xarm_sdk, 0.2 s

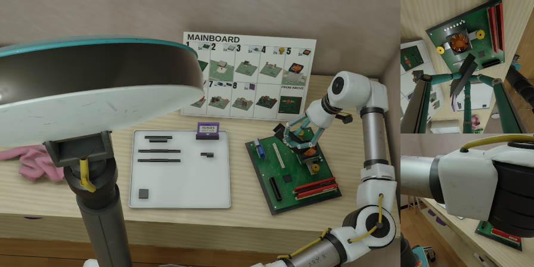R 604 -348 156, -8 32 -94, -90 37 21, 8, tips 0 -21 198, 3 4 199, -4 4 199. Base. Camera -145 -156 1472, 48 6 -88, 17 -98 3
arm.set_servo_cartesian([604.2, -347.6, 156.4, 167.5, 15.2, -115.8])
arm.set_gripper_position(41)
arm.move_thumb(0.0, -21.3, 198.3)
arm.move_index(3.1, 3.8, 199.1)
arm.move_middle(-4.1, 3.8, 199.1)
base.move(0.0, 0.0, 0.0)

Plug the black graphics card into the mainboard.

arm.set_servo_cartesian([605.7, -332.0, 150.9, 161.2, 7.0, -138.6])
arm.set_gripper_position(165)
arm.move_thumb(0.0, 5.0, 189.2)
arm.move_index(-28.7, -16.2, 179.8)
arm.move_middle(27.8, -16.1, 180.2)
base.move(0.0, 0.1, 0.0)
